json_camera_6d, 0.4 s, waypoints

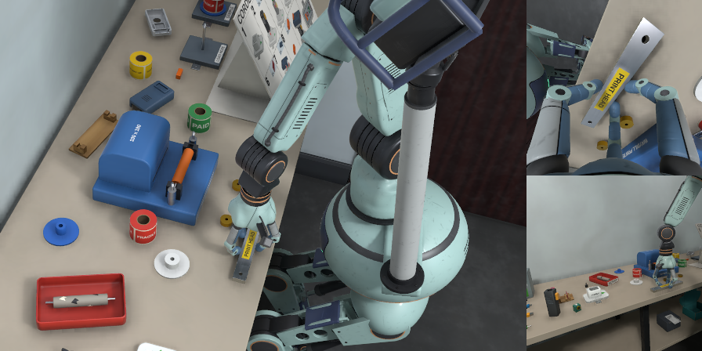R -35 139 1700, -13 67 73, -97 -25 6, 35, tips 0 -27 146, 21 13 145, -21 13 145. Camera 1354, 13 -67 -73
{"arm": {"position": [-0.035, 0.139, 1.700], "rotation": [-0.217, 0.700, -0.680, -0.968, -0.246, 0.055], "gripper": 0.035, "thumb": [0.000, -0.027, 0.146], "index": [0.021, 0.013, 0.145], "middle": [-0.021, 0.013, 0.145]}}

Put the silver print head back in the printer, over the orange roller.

{"arm": {"position": [-0.031, 0.115, 1.673], "rotation": [-0.217, 0.700, -0.681, -0.968, -0.246, 0.055], "gripper": 0.019, "thumb": [0.000, -0.019, 0.144], "index": [0.016, 0.009, 0.143], "middle": [-0.016, 0.008, 0.143]}}
